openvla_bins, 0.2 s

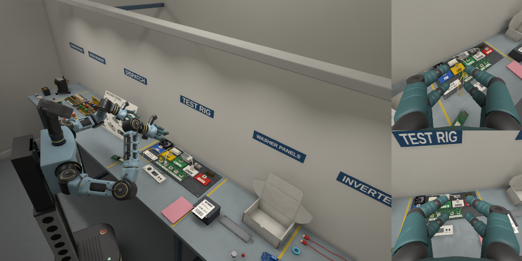R -183 19 1367, 59 19 78, 65 46 -60, 30, tips 18 -23 131, 19 23 131, -19 23 131, -19 -23 131. L -388 -64 1610, 77 40 50, 22 57 -79, 28, tips 18 22 131, 19 -22 131, -19 -21 131, -19 21 131. Base. Camera 1219, 5 -82 -57

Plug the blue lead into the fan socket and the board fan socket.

128 128 129 128 128 128 68 128 128 128 128 128 128 128 128 128 128 128 128 128 128 129 128 128 128 63 128 128 128 128 128 128 128 128 128 128 128 128 133 150 144
